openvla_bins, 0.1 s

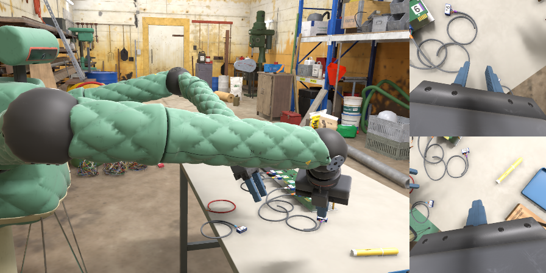R 280 178 807, 21 73 65, 89 13 -44, 0. L 166 175 1014, 40 92 -2, -51 21 -83, 36. Camera 507, 2 -97 -25

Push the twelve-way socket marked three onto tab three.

128 128 128 128 128 128 0 116 136 119 127 143 131 84
